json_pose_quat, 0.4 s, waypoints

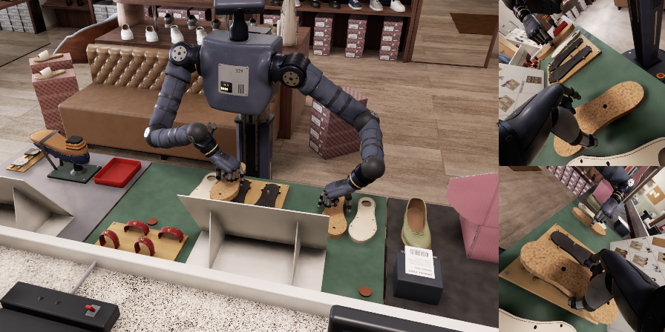R 384 87 91, 0 1 -100, -7 100 1, 43, tips 15 6 124, 15 85 125, 7 45 63, -10 43 56, -22 41 51. L 344 456 41, -1 -1 -100, -8 100 -1, 59, tips 15 4 124, 15 -98 126, 6 -44 74, -10 -40 66, -21 -39 60. Camera 1548 599 988, -78 -30 -55, -34 94 -1
{"right": {"position": [0.384, 0.087, 0.091], "rotation": [0.001, 0.035, -0.999, -0.004], "gripper": 0.043, "thumb": [0.015, 0.006, 0.124], "index": [0.015, 0.085, 0.125], "middle": [0.007, 0.045, 0.063], "ring": [-0.010, 0.043, 0.056], "little": [-0.022, 0.041, 0.051]}, "left": {"position": [0.344, 0.456, 0.041], "rotation": [0.003, 0.039, -0.999, 0.004], "gripper": 0.059, "thumb": [0.015, 0.004, 0.124], "index": [0.015, -0.098, 0.126], "middle": [0.006, -0.044, 0.074], "ring": [-0.010, -0.040, 0.066], "little": [-0.021, -0.039, 0.060]}}

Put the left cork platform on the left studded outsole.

{"right": {"position": [0.379, 0.204, 0.086], "rotation": [0.000, 0.040, -0.999, -0.009], "gripper": 0.028, "thumb": [0.017, 0.038, 0.120], "index": [0.018, 0.055, 0.120], "ring": [-0.010, 0.044, 0.055], "little": [-0.021, 0.041, 0.051]}}
